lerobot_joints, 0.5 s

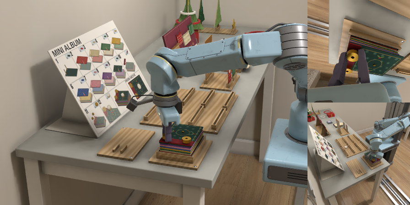R joints -87 57 -76 97 32 88 122, 435 366 70, 0 0 -100, 51 -86 0, 23. Torso joints 418. Camera 27 1584 683, 32 -87 -38, -94 -33 -2
{"j1.pos": -86.7, "j2.pos": 57.3, "j3.pos": -75.5, "j4.pos": 97.5, "j5.pos": 32.2, "j6.pos": 87.7, "j7.pos": 121.9, "grip.pos": 32, "t1.pos": 417.7}

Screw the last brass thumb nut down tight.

{"j1.pos": -89.1, "j2.pos": 64.4, "j3.pos": -84.3, "j4.pos": 99.0, "j5.pos": 36.1, "j6.pos": 97.0, "j7.pos": 147.1, "grip.pos": 24, "t1.pos": 418.6}
